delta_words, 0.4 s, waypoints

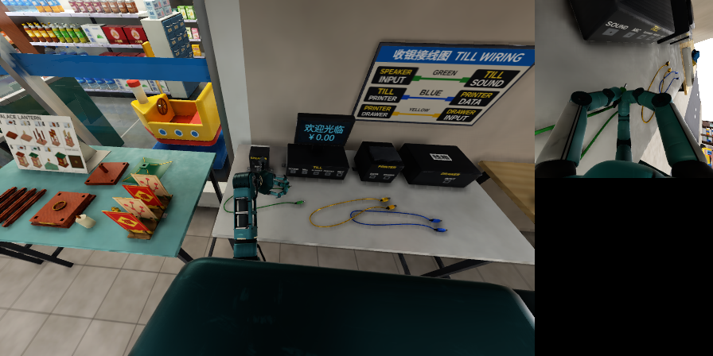R 77 607 464, 80 55 22, 51 -43 -75, 4, tips 0 -13 151, 5 3 147, -10 6 151. Base. Head -85 50. Camera 1488, 0 76 64, 100 0 0

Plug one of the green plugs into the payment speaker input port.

R left 55 away 20 ccw 29 close 4t500507497i500500500m508496496 B500500500 E500500
